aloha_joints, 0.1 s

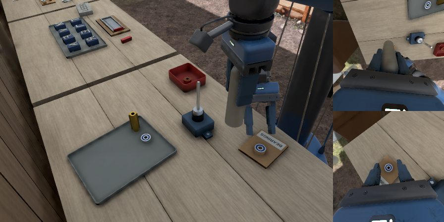R joints -22 -2 91 18 -48 154, 516 18 78, 53 46 -71, 66 -75 0, 47. L joints -21 47 64 0 -111 166, 638 -5 274, -1 -1 -100, -59 -81 1, 37. Torso joints 818. Base. Camera 1015 162 591, -53 -52 -67, -65 76 -7
[-0.374, 0.816, 1.114, 0.008, -1.935, 2.890, 0.40, -0.390, -0.030, 1.588, 0.309, -0.833, 2.694, 0.50, 0.818, 0.000, 0.000, 0.000]

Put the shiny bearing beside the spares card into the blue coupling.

[-0.376, 0.815, 1.123, 0.007, -1.941, 2.891, 0.29, -0.421, -0.002, 1.504, 0.297, -0.757, 2.718, 0.50, 0.818, 0.000, 0.000, 0.000]
